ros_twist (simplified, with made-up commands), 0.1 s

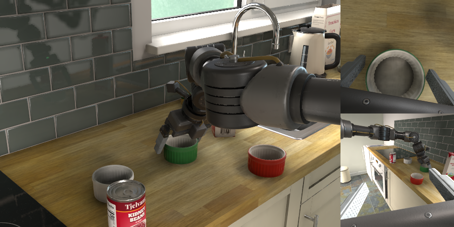R 454 -94 255, 2 100 -7, 97 0 26, 110. L 732 487 36, 50 17 -85, 31 -95 0, 110. Camera -231 764 508, 90 -24 -36, -26 -97 0

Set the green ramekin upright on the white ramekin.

right_twist: {linear: {x: 0.000, y: 0.000, z: 0.000}, angular: {x: 0.00, y: 0.00, z: 0.00}}
right_gripper: {position: 0.110}
left_twist: {linear: {x: 0.000, y: 0.000, z: 0.000}, angular: {x: 0.00, y: 0.00, z: 0.00}}
left_gripper: {position: 0.070}
